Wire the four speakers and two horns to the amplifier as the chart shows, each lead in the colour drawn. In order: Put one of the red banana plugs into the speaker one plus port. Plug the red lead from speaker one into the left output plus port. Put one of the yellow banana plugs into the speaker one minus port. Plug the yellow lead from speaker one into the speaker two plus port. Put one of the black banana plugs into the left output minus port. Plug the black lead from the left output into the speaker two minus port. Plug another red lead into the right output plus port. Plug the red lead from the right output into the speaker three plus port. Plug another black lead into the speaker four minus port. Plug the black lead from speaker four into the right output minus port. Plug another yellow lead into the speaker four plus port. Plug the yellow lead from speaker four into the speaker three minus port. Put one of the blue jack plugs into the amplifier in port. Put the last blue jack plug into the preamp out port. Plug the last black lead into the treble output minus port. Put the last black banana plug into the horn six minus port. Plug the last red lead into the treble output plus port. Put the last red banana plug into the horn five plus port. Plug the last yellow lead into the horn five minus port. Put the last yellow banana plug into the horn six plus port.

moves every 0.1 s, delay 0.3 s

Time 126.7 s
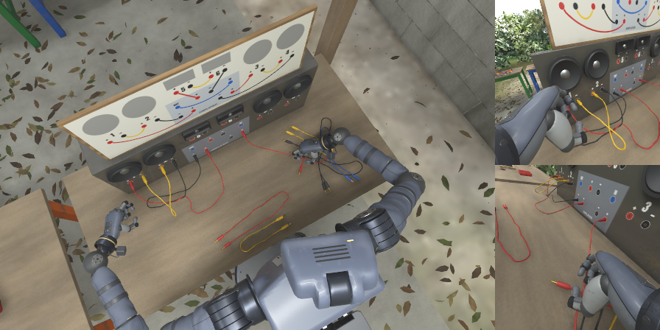C574 R560830352486591461406500534011t518529606i518566608m506543574r490540566l478539559e641764309 L394788289544581540526531409012t517472606i517434608m507456574r490460566l479461560e423759184

hold
R498507495500498500500
R497515489500497500500
R497518487500497500500
R498516489
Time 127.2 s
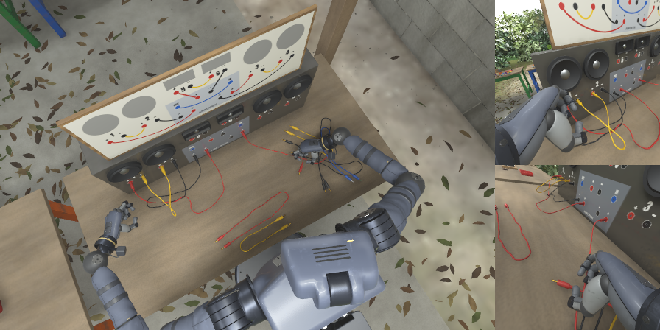C574 R560831352487591461405500533011t518529606i518566608m506543574r490540566l478539559e641764309 L394788289544581540526531409012t517472606i517434608m507456574r490460566l479461560e423759184

R499512494500499500500
R499508498
R500505500
R500504500
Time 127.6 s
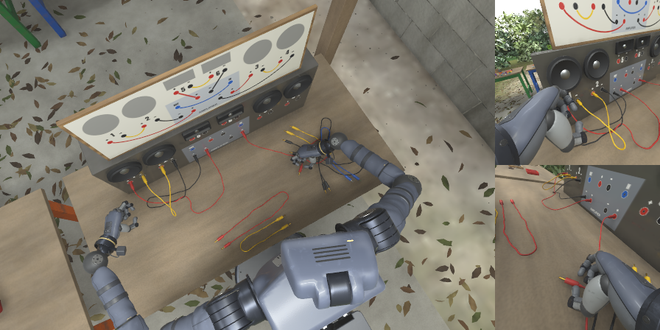C574 R559838347488591461405500530011t518529606i518566608m506543574r490540566l478539559e639768307 L394788289544581540526531409012t517472606i517434608m507456574r490460566l479461560e423759184

R500502500
hold
Rl501500500
hold
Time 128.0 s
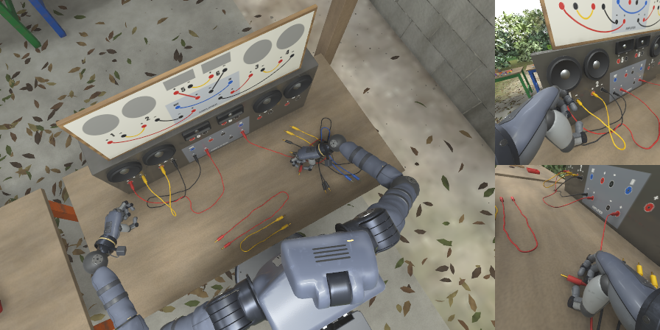C574 R559840347488591461404500530011t518529606i518566608m506543574r490540566l478539559e638769307 L394788289544581540526531409012t517472606i517434608m507456574r490460566l479461560e423759184

hold
Rt500505500i501495500
hold
Ri500495500
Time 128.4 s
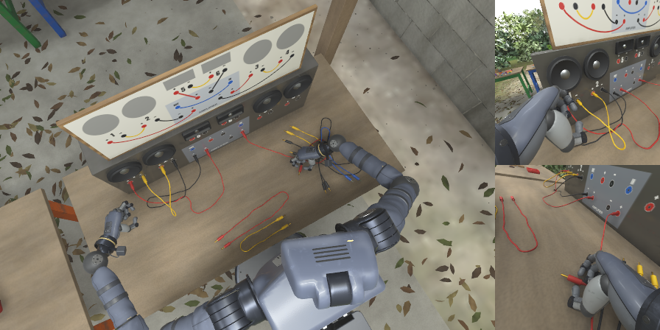C574 R559840347488591461404500530011t518529606i518566608m506543574r490540566l479539559e638769307 L394788289544581540526531409012t517472606i517434608m507456574r490460566l479461560e423759184

Ri500495500
Ri500495500
Rt500501500i501495500
Rt500503498i501495497
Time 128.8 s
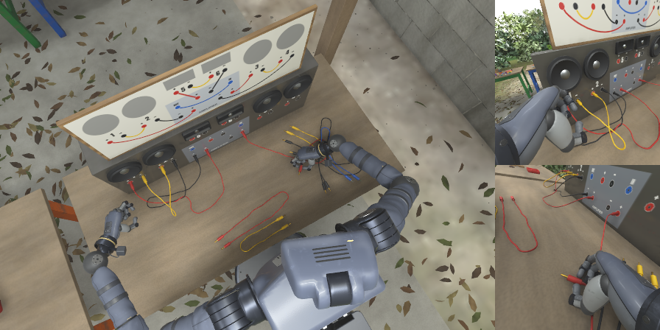C574 R559840347488591461404500530003t518534606i518560608m506543574r490540566l479539559e638769307 L394788289544581540526531409012t517472606i517434608m507456574r490460566l479461560e423759184

Rt502514492i503486491m500500498r500500497l500500498
Rt503523485i505479484m500500497
Rt503525484i505478483m500500497r500500497l501500497
Rm500500497r500500497
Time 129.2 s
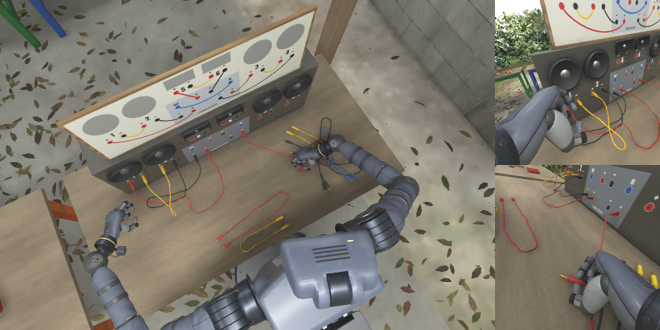C574 R559840347488591461404500530000t518535605i519556607m506543574r490540566l479539559e638769307 L394788289544581540526531409012t517472606i517434608m507456574r490460566l479461560e423759184

Rt503523485i505478484m500500497r500500497l501501498
Rt502519489i504481488m500500497r500500497l500500498
Rt502514492i503485491m500500497r500500497l500500498
Rt502515492m500500497l500500498
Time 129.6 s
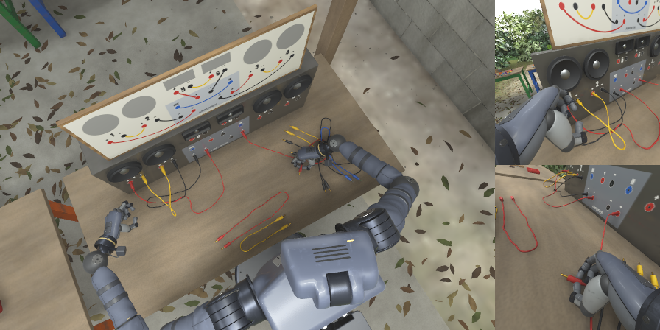C574 R559840347488591461404500530000t518536606i519556607m506543570r490540563l479539556e638769307 L394788289544581540526531409012t517472606i517434608m507456574r490460566l479461560e423759184

Rt502517490i503483489m500500497r500501497l500501498
R500499500i504482488m500500497l500501498
R500494500500501500500t503520487i504480486r500501498l500501498
R499488500500504499500t503521487m500501498r500501498
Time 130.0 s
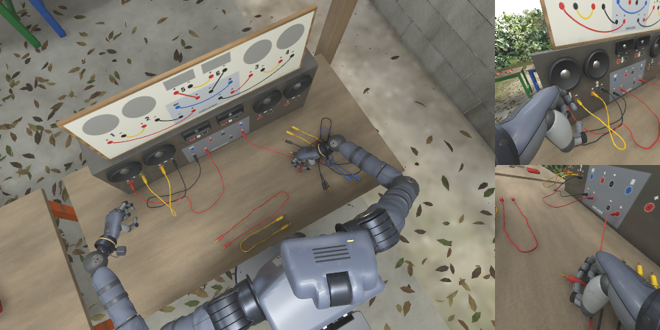C574 R559840347488591461404500530000t518536606i519556608m507543566r490540559l479540553e638769307 L394788289544581540526531409012t517472606i517434608m507456574r490460566l479461560e423759184

R499483502499511498500l500501499
R498480503498518497500m500501499r500501499
R498480506497522496500
R497481509497524496500
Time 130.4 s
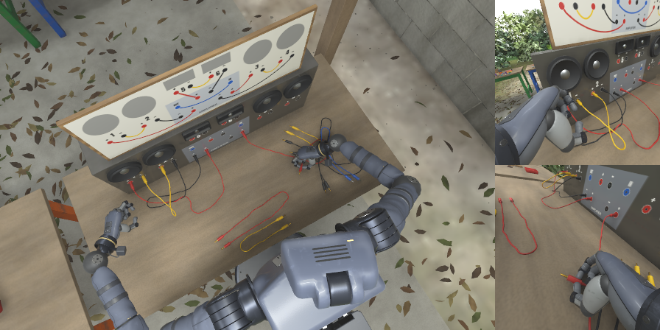C574 R559836347487591461406501534000t518536606i519556608m507544563r490541557l478541551e641766307 L394788289544581540526531409012t517472606i517434608m507456574r490460566l479461560e423759184

R497483511496524496500t503522485i505478484m500501500r499502499
R496484512495524496500
R495484514495524496500t503523485
R494483515495525496500t504525482i506476481
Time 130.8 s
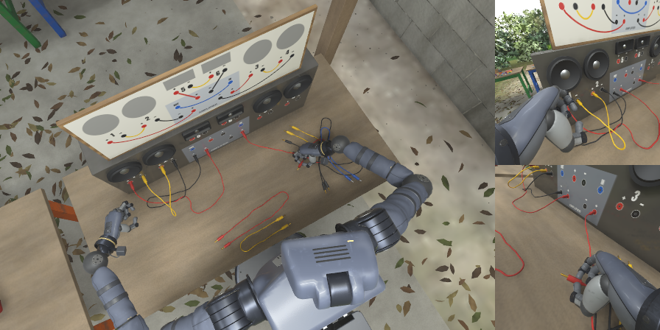C574 R557828350480591463422508562000t518536606i519556608m507545563r490542556l478542551e646759307 L394788289544581540526531409012t517472606i517434608m507456574r490460566l479461560e423759184

R493483515494526496500i506476480
R492484515493528497500
R489485515494529498500t504526481i506475480
R487486514494530499500
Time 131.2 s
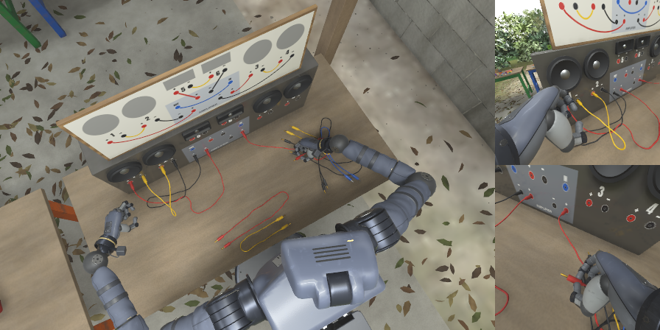C574 R554820357471589465454519587000t518536606i518556608m507545563r489543556l478542551e646759308 L394788289544581540526531409012t517472606i517434608m507456574r490460566l479461560e423759184

R484487512494531500500
R481489509495531500500
R478491506497532500500
R476493504498533501500
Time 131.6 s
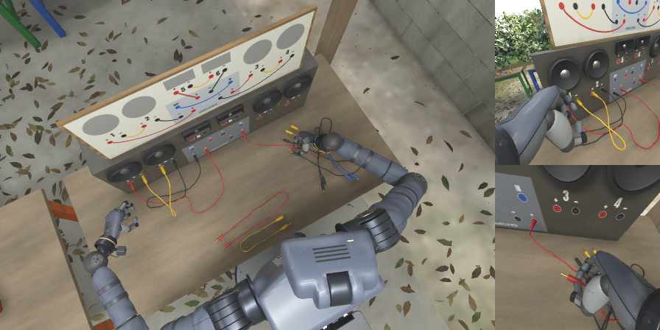C574 R550814363460587471490527596000t518536606i519556609m507545563r489543556l478542551e639766309 L394788289543581540526531409012t517472606i517434608m507456574r490460566l479461560e423759184

R473495503498533501500
R472497503498533501500
R471499506499534501500
R471501509499534501500e443517505
